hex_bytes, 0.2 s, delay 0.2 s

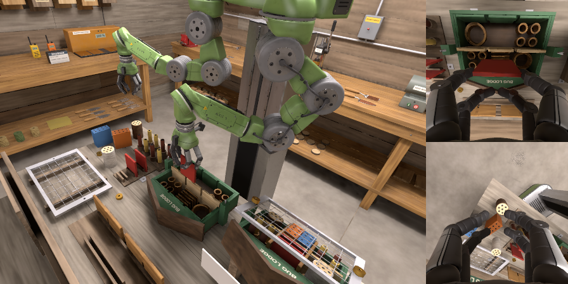R -387 518 1154, 1 100 0, 99 -1 -13, 25, tips 18 -21 146, 18 21 147, -18 21 147, -18 -20 147. L -64 566 665, -1 100 1, 72 1 -69, 74, tips 18 45 146, 18 -45 147, -18 -11 141, -18 10 141. Base. Camera 1581, 4 57 82, 100 -7 0

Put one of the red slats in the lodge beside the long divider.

7FF7FC802800800800CC98008008008008008008008008008008008007FF80390A800800800888800800800800800800800800800800800800800800800
